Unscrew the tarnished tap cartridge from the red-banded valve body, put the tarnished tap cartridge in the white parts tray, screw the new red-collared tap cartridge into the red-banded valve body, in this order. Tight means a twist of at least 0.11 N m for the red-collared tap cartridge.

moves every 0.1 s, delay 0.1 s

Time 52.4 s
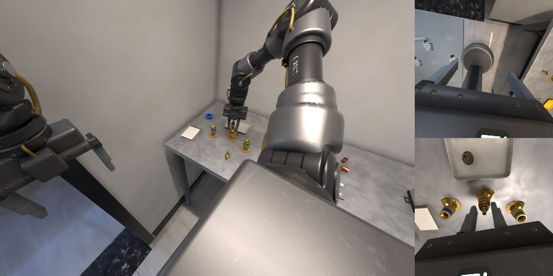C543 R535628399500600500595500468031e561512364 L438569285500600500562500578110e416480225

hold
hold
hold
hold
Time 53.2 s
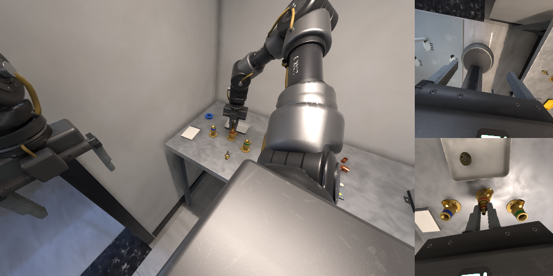C543 R535628399500600500587500451016e562513364 L438569285500600500562500578110e416480225

R500499500500557500500
R500499500500559500500
R500499500500559500500
R500499500500558500500
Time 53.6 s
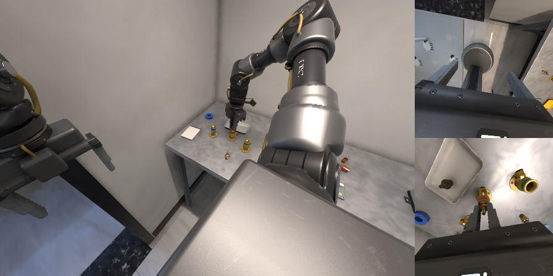C543 R535628399500600500524500403016e568517364 L438569285500600500562500578110e416480225

R500499500500558500500
R500499499500558500500
R500499499500558500500
R500499499500559500500
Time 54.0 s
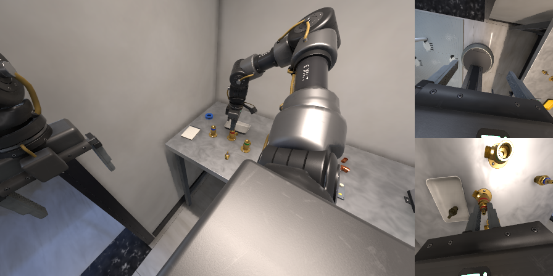C543 R535628399500600500445500416016e572522364 L438569285500600500562500578110e416480225

R500499499500559500500
R500499499500558500500
R499499499500559500500
R499499499500558500500
